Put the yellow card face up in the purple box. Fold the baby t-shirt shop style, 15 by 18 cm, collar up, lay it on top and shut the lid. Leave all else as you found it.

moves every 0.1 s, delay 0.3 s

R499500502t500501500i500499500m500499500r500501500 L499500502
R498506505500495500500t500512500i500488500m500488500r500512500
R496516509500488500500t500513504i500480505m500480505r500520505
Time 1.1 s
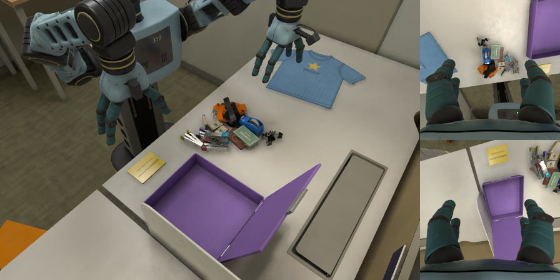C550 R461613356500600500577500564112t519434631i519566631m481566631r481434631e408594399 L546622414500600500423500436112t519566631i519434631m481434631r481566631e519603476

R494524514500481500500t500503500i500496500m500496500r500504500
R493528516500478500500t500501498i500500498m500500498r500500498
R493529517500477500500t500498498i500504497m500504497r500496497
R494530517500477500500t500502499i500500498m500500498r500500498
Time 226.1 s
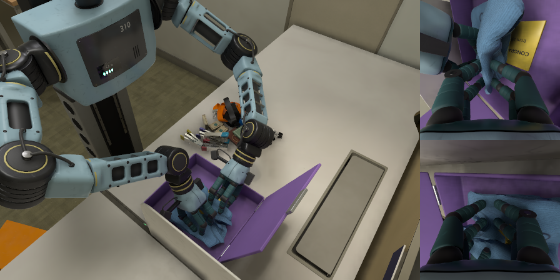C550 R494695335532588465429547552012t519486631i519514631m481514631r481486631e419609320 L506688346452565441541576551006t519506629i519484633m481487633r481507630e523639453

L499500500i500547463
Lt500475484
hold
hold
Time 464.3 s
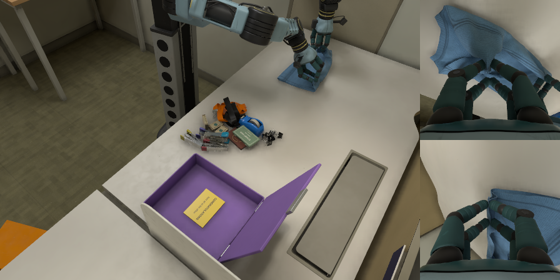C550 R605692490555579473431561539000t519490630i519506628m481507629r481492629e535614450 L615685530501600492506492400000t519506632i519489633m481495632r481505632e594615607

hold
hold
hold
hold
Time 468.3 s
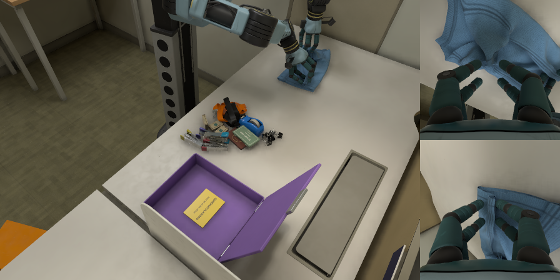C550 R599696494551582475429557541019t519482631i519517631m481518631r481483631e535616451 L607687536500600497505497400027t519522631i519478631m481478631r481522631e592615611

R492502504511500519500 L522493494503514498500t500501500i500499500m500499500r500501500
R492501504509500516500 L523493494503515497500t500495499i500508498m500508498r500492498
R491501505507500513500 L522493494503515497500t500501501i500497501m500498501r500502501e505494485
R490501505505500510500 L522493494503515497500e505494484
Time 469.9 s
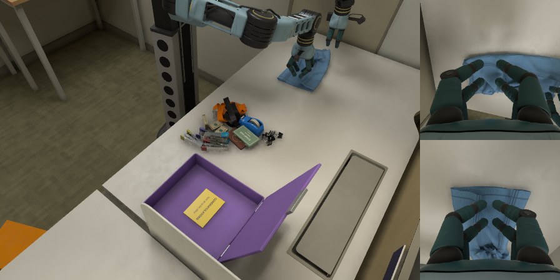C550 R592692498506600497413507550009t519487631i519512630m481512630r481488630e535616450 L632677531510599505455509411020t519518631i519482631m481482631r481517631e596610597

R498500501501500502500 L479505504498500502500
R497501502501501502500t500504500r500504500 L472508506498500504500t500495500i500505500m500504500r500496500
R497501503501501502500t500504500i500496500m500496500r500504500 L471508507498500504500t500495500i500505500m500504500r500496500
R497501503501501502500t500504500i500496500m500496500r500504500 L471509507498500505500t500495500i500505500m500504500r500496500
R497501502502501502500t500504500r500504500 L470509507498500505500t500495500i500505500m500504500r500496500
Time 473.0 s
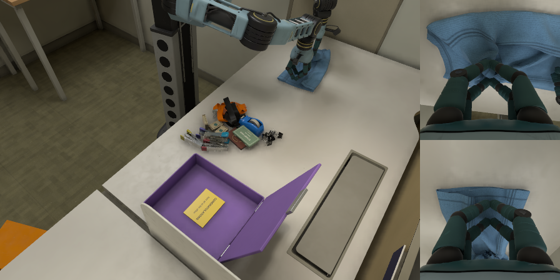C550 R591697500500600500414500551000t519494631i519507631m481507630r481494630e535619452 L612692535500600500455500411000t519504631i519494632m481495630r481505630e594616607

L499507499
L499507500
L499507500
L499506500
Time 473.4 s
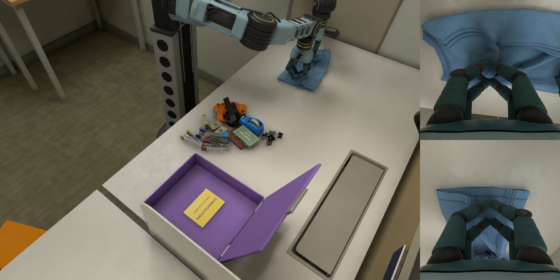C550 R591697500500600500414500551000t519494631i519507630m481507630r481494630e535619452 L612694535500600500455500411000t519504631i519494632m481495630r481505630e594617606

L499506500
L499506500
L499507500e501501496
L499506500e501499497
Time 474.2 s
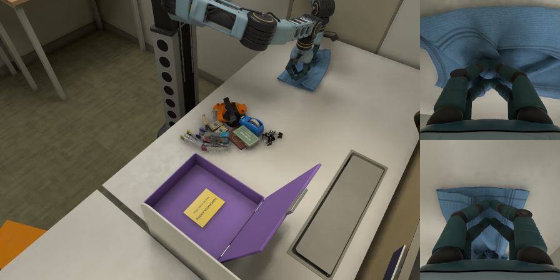C550 R591697500500600500414500551000t519494631i519507630m481507630r481494630e535619452 L612699535500600500455500411000t519504631i519494632m481495630r481505630e594618605

hold
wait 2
L498490500
L498479500
L497471500
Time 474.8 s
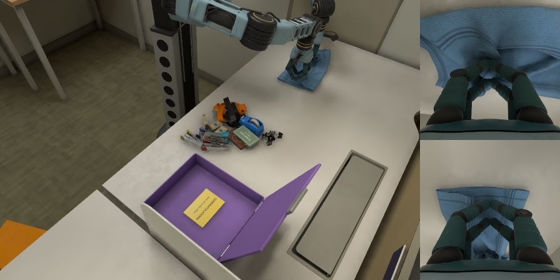C550 R591697500500600500414500551000t519494631i519507630m481507630r481494630e535619452 L612698535500600500455500411000t519504631i519494632m481495630r481505630e594618605

L500469499500500499500i500524486
L511472497501500498500t500492495i500516491m500513493r500487493
Rm500497499 L526477495501500497500t500505498i500501496m500499498r500502498
L536480492501500497500t500513500i500490499m500489500r500512500
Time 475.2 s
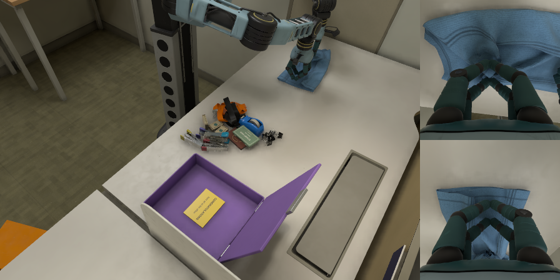C550 R591697500500600500414500551000t519494631i519507630m481507630r481494630e535619452 L612692535500600500455500411000t519504631i519494632m481495630r481505630e594616607

L540481491501500496500t500512501i500488500m500488501r500512501
L540482492502500496500
L537482493502500496500
L526487494501500497500
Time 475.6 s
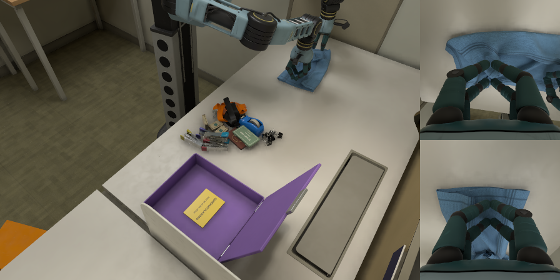C550 R591697500500600500414500551000t519494631i519507630m481507630r481494630e535619452 L621684534503600501455502411006t519512630i519490630m481490630r481511630e595613605

hold
hold
hold
hold
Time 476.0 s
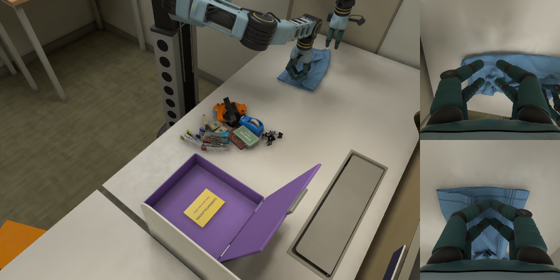C550 R591697500500600500414500551000t519494631i519507630m481507630r481494630e535619452 L633679531506600502455505411019t519518631i519482631m481483631r481517631e596611598

L499499500
R499502500
R499504500m500496499
R499506500
R499507499
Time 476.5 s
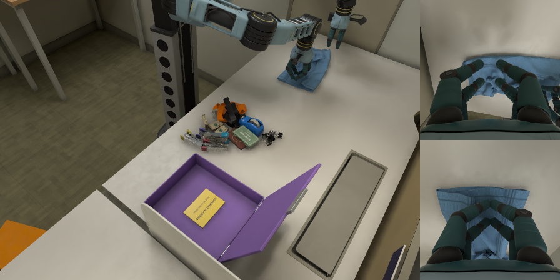C550 R591697500500600500414500551000t519494631i519507630m481507630r481494630e535619452 L634679531507600502455505411019t519518631i519482631m481482631r481518631e596611598

R498507499
R498507499
R498506500t500505497i500492496m500492496r500509496
R499506500t500511494i500482491m500483491r500518491
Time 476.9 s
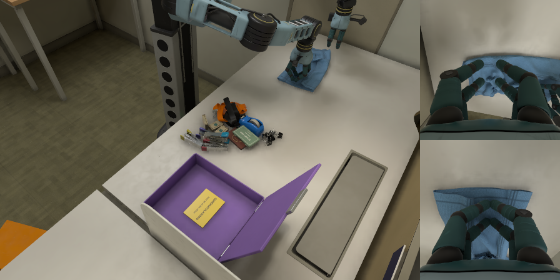C550 R591699500500600500414500551000t519494631i519507630m481506630r481493630e535620453 L634679531507600502455505411019t519518631i519482631m481482631r481518631e596611598

R499499500t500516492i500476486m500477486r500524486
hold
R499499499
Rm500477487
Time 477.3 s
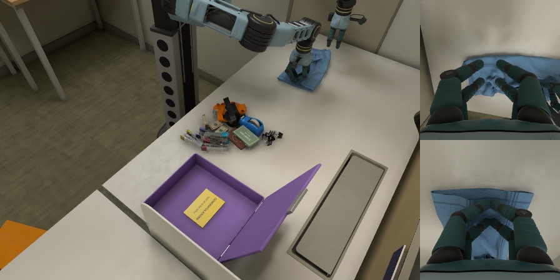C550 R591700500501600500414501551000t519495630i519506630m481505630r481495630e535621453 L633679531507600502455505411019t519518631i519482631m481482631r481518631e596611598

hold
Rt500516492i500476487r500523487
R498500498
R497500493500499500500i500476486m500477486
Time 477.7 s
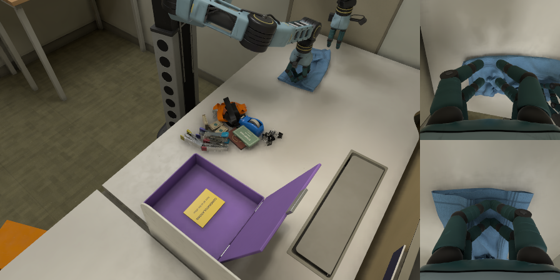C550 R591700500500600500414500551000t519496630i519506630m481505630r481495630e535621453 L634679531507600502455505411019t519518631i519482631m481482631r481518631e596611598

R495500488
R494500484500498500500
R494500482500498500500
R494501481500497500500
R494501481
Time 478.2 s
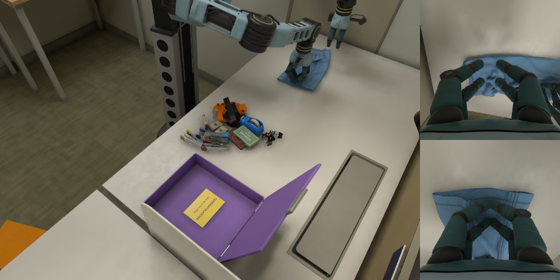C550 R591700498500600500414500551000t519496630i519506630m481505630r481495630e535621451 L634679531507600502455505411019t519518631i519482631m481482631r481518631e596611598

R493500482500498500500
R493500481500498500500
R494500481500497500500
R494500481
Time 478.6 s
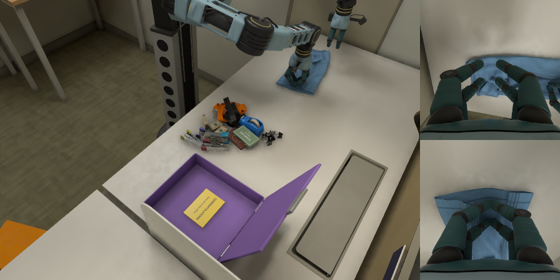C550 R589700492500600500412500548000t519496630i519506630m481505630r481495630e532620447 L634679531507600502455505411019t519518631i519482631m481482631r481518631e596611598

R494500482500497500500
R494500483
R496500488
hold
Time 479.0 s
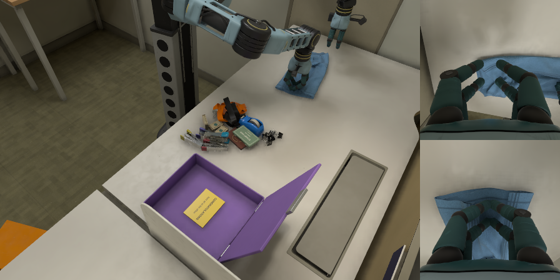C550 R587700486500600500411500546000t519496630i519506630m481505630r481495630e529619442 L634679531507600502455505411019t519518631i519482631m481482631r481518631e596611598

hold
hold
hold
R498500499
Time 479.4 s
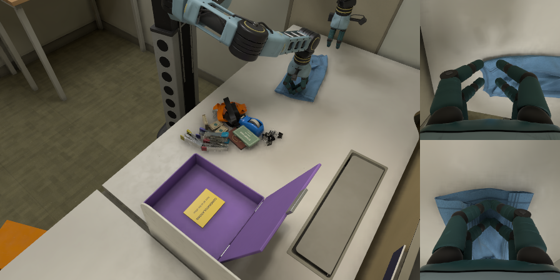C550 R586700482500600500410500544000t519496630i519506630m481505630r481495630e527619439 L633679531507600502455505411019t519518631i519482631m481482631r481518631e596611598

R496500494
R493500488
R492500484
R491500482
R491500482500499501500
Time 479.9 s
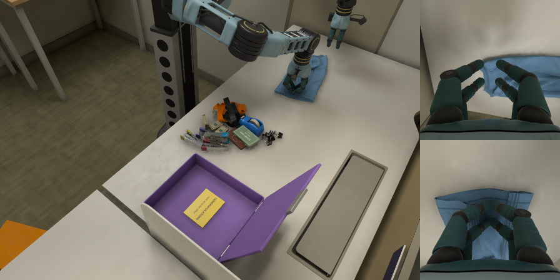C550 R585700481500600500410500544000t519496630i519506630m481505630r481495630e527619439 L634679531507600502455505411019t519518631i519482631m481482631r481518631e596611598

R491500484
R493500489
hold
hold
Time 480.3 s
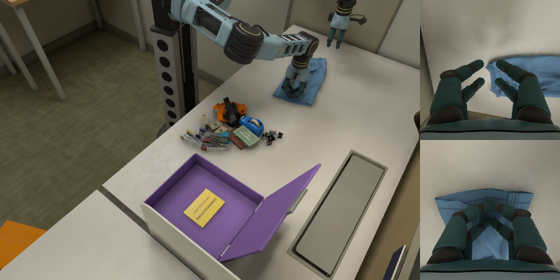C550 R582700475500600500410500544000t519496630i519506630m481505630r481495630e523618435 L633679531507600502455505411019t519518631i519482631m481482631r481518631e596611598

hold
R499498500 Lt500501500i500499500m500499500r500501500
R499488500 L498500499
R500476501500502499500t500515492i500476486 L498501498t500501500m500499500r500501500
R501465506501506498500t500510495i500482491m500483491r500517491 L498502498500500501500r500501500
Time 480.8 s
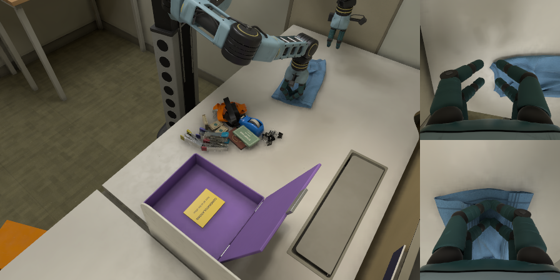C550 R581700473500600500410499543000t519496630i519506630m481505630r481495630e522618433 L634679531507600502455505411020t519518631i519482631m481482631r481518631e596611598

R502461512503510498500t500500498i500496497m500497497r500503497 L498503498
R504471521503515499500t500486501i500512501m500512501r500487501 L498503498
R505484528502520500500t500486501i500513501m500513501r500486501 L497503498499500501500
R505495533502522501500i500512501 L498503498
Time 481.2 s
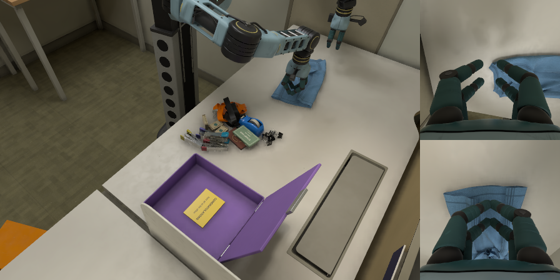C550 R582692474501600501412500547000t519495630i519506631m481506630r481495630e521615432 L633679531506600502455505411021t519519631i519481631m481481631r481519631e596611597

R505499534502523501500 L498503499
R505500534502523501500 L498503498
R505500534501523500500 L497503498500500501500
R505500534501522500500 L497503498
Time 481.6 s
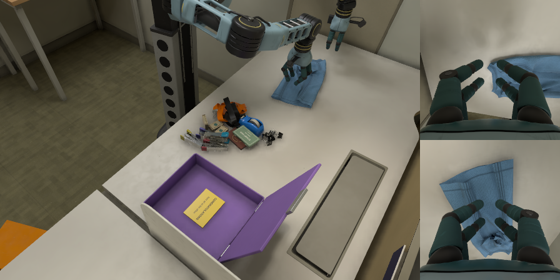C550 R584686483501600503424499565020t519481631i519518631m481517631r481482631e524613434 L633681530505600502455504411022t519519631i519481631m481481631r481519631e596612597

R505500534501522500500 L498502498
R505500534502523501500 L498502498
R505499534502523501500 L498502497499500501500
R505499534502523500500 L497503497
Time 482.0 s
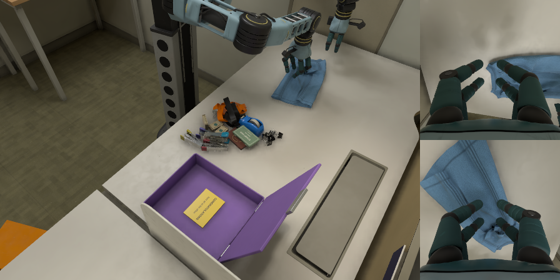C550 R586687495502600504445498583022t519481631i519519631m481519631r481481631e529615441 L632682529504600502455503411022t519519631i519481631m481481631r481519631e596613596

R504499534502522500500 L497503497
R504500534501522500500 L497503498
R505500534501523501500 L497502498500500501500
R505500534501523501500 L497502498
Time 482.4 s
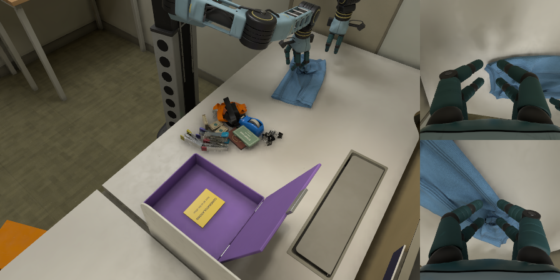C550 R588687507502600505470496595022t519481631i519519631m481519631r481481631e534616449 L632683528503600501455502411022t519519631i519481631m481481631r481519631e596613595

R505499533502523500500 L497503497
R504499533502522500500 L498503497500500501500
R504499533502522500500 L498503497
R505500534502523500500 L498502498499500501500
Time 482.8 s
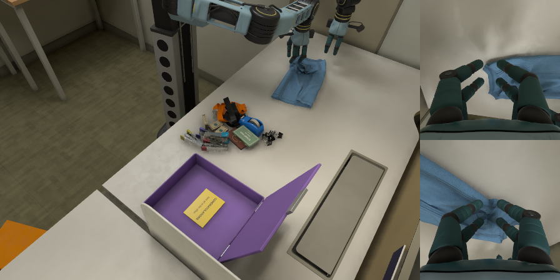C550 R590687518502600506496494600022t519481631i519519631m481519631r481481631e538617458 L631684528502600501455502411022t519519631i519481631m481481631r481519631e596614595

R505500534501523500500 L497502498
R505500534501523500500 L497502498
R504499532501521500500 L497502497
R502499522501515500500
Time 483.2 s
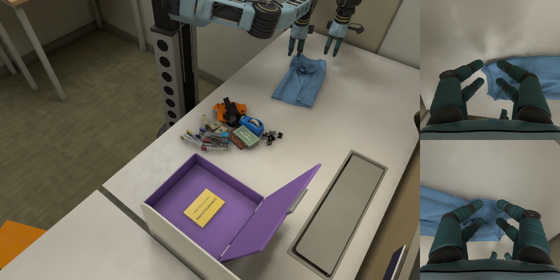C550 R592687530503600507523493597022t519481631i519519631m481519631r481481631e541619468 L631685527501600500455501411022t519519631i519481631m481481631r481519631e596615594

hold
hold
hold
L499499500500500501500
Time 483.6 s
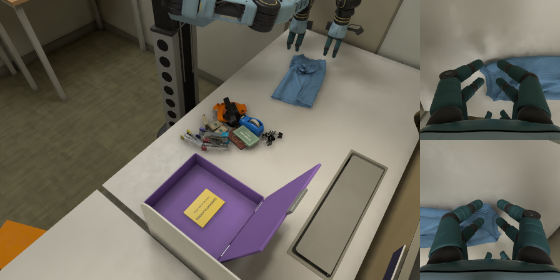C550 R594687540504600507544492589022t519481631i519519631m481519631r481481631e542619479 L631686526501600500455500411022t519519631i519481631m481481631r481519631e596615593

hold
hold
hold
R499509499501499501500 L499509502500500499500
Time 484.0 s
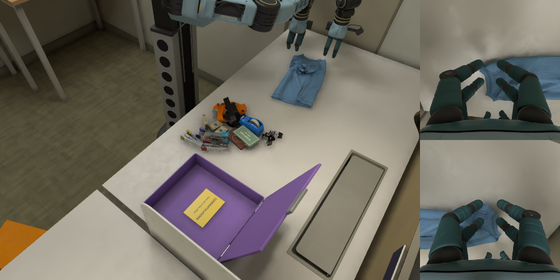C550 R594687540504600507545492589022t519481631i519519631m481519631r481481631e542619479 L631686526500600500455500411022t519519631i519481631m481481631r481519631e596615593

R500518499501497501500 L500518504499500498500
R501525499501496502500 L501525506499500497500
R501525499501496502500 L501525507499500497500
R500518499501497501500 L500518505
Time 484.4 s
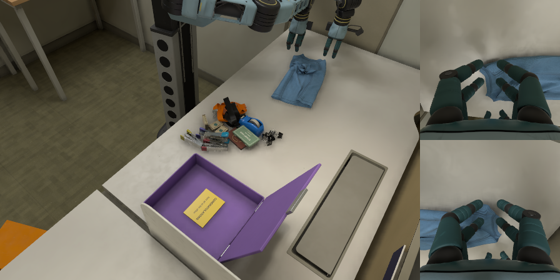C550 R594688540503600507545492589022t519481631i519519631m481519631r481481631e542620479 L631688526500600500455500411022t519519631i519481631m481481631r481519631e596615593

hold
hold
hold
hold
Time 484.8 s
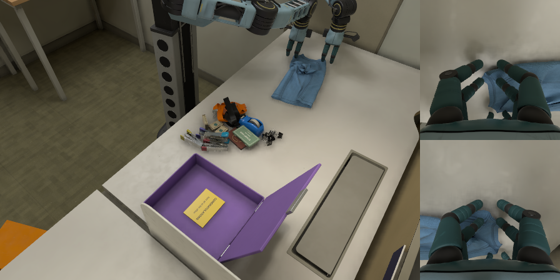C550 R595696540501600509541492591022t519481631i519519631m481519631r481481631e541624482 L631696528503600499455500411022t519519631i519481631m481481631r481519631e596619594

hold
R498502499 L499501500
R498504499 L499504500
R498506499 L499506500
R499506500 L499507499
R499506500 L499506499
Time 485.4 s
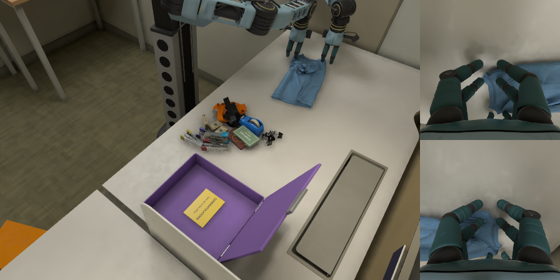C550 R595697540501600509541492591022t519481631i519519631m481519631r481481631e541625482 L631696529503600499455500411022t519519631i519481631m481481631r481519631e596619594

R499506500 L498506500
R499507499 L498506500
R499499500 L499498500
R499498500
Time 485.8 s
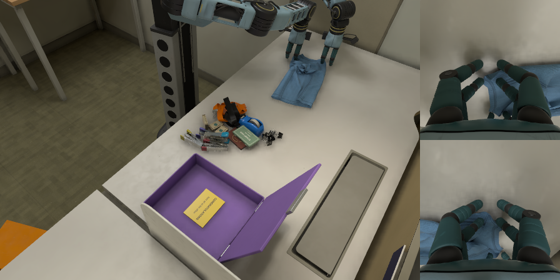C550 R595699540501600509541492591022t519481631i519519631m481519631r481481631e541626483 L632699528503600499455500411022t519519631i519481631m481481631r481519631e596620594

hold
hold
hold
hold
